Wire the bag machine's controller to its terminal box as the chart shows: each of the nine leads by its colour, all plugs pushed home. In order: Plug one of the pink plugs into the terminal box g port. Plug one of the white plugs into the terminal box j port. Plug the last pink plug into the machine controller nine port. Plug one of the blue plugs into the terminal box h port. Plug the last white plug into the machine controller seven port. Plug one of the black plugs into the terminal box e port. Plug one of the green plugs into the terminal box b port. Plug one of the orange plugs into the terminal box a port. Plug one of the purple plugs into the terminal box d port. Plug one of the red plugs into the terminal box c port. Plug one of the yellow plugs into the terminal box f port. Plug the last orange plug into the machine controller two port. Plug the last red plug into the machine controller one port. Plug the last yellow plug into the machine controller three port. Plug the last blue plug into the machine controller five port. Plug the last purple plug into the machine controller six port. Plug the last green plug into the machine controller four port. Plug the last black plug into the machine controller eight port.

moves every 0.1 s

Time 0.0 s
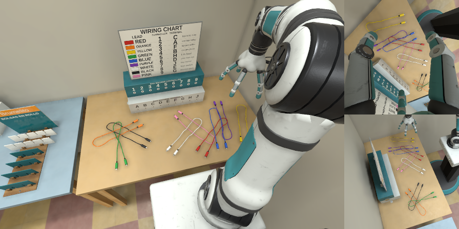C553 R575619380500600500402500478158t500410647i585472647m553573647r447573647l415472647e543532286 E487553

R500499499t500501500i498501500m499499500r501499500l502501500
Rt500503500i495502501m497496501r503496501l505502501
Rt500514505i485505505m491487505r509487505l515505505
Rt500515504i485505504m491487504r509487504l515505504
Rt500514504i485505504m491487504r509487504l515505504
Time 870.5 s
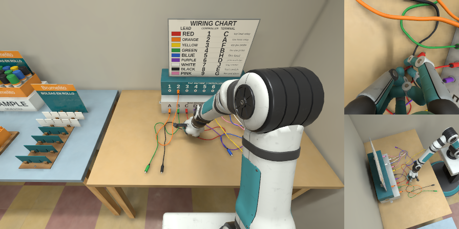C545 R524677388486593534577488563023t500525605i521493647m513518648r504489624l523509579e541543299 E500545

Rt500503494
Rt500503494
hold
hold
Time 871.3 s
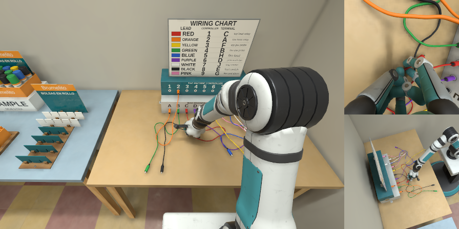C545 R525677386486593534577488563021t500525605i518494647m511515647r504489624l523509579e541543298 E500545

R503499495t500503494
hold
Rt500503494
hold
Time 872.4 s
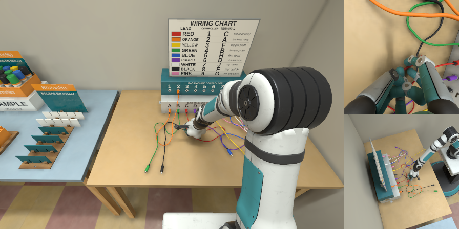C545 R526677385486593533577489563024t500525605i522493646m513519646r504489624l523509579e542542297 E500545

Ri506498500m504505501
Rt500503494
Rt500503495
hold
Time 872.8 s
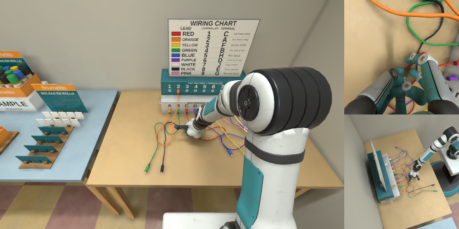C545 R526677385486593533577489563027t500525606i527491646m516522646r504489624l523509579e542542297 E500545

hold
hold
R501496499
R501493499
R501491499
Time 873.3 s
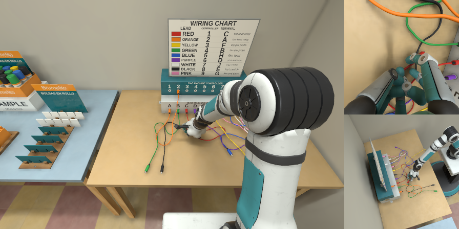C545 R526676385486593533577489563027t500525606i527491646m516523646r504489624l523509579e542542296 E500545

R501492499
R501495499t500503494
hold
Rt500503494
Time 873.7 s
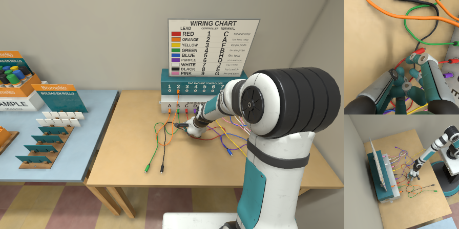C545 R526674385486593533577489563027t500525606i527491646m516523646r504489624l523509579e542541295 E500545

hold
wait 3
Ri494502500m497495500
Rt500504493
Rm497496500
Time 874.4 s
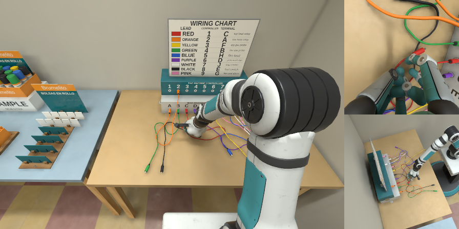C545 R526674385486593533577489563025t500525605i524492647m515520647r504489624l523509579e542541295 E500545

Rt500503494
Rt500503494
Rt500503494
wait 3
R495498503500502500500
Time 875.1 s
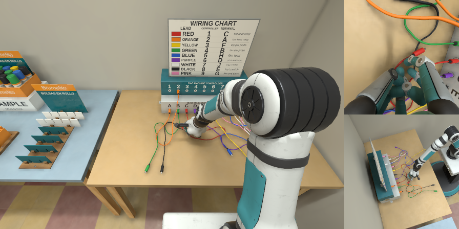C545 R526674385487593533577489563024t500525606i521493646m513518647r504489624l523509579e542541295 E500545

R489498507499504500500
R486500509498505499500
R488503508498505499500
R493507504
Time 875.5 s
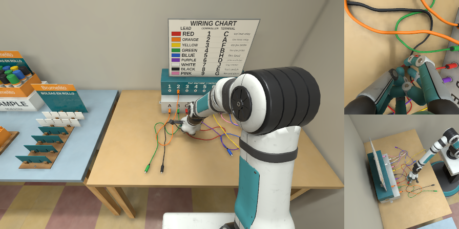C545 R520675389490594531581490558024t500525606i521493646m513518647r504489624l523509579e539543298 E500545

R499510500
R501507499
hold
hold
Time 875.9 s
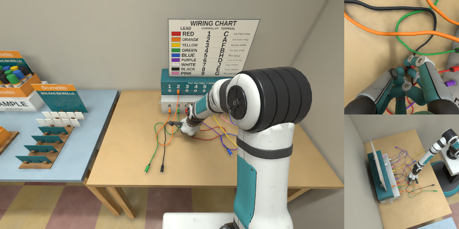C545 R520678389490594531581490558024t500525607i521493646m513518647r504488624l523509578e538544301 E500545

hold
hold
hold
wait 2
Ri494502500m496495500
